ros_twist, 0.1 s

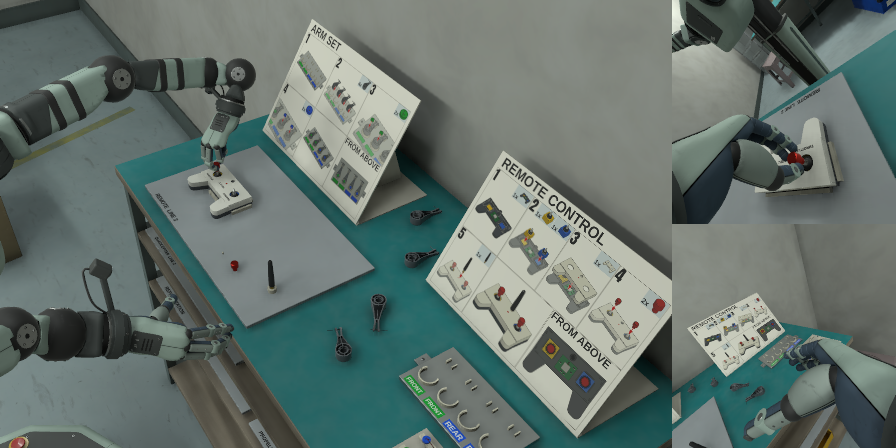R 511 -128 264, 41 82 -40, 86 -50 -13, 81, tips 13 -10 103, 18 89 104, 3 90 105, -11 90 102. L 437 502 67, 0 -1 -100, 47 88 -1, 12, tips 13 -27 104, 20 -52 106, 5 -51 105, -8 -35 51. Base. Camera 715 -875 1099, -1 75 -66, 100 1 0

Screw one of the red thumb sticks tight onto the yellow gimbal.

right_twist: {linear: {x: 0.000, y: 0.000, z: 0.000}, angular: {x: 0.00, y: 0.00, z: 0.00}}
right_gripper: {position: 0.081}
right_thumb: {thumb_x: 0.000, thumb_y: 0.000, thumb_z: 0.000}
right_index: {index_x: 0.000, index_y: 0.000, index_z: 0.000}
right_middle: {middle_x: 0.000, middle_y: 0.000, middle_z: 0.000}
right_ring: {ring_x: 0.000, ring_y: 0.000, ring_z: 0.000}
left_twist: {linear: {x: -0.001, y: 0.004, z: -0.009}, angular: {x: 0.00, y: 0.04, z: 1.75}}
left_gripper: {position: 0.019}
left_thumb: {thumb_x: 0.000, thumb_y: 0.042, thumb_z: 0.000}
left_index: {index_x: -0.011, index_y: -0.044, index_z: 0.000}
left_middle: {middle_x: 0.000, middle_y: -0.052, middle_z: 0.000}
left_ring: {ring_x: 0.000, ring_y: 0.000, ring_z: 0.000}
cmd_vel: {linear: {x: 0.000, y: 0.000}, angular: {z: 0.00}}
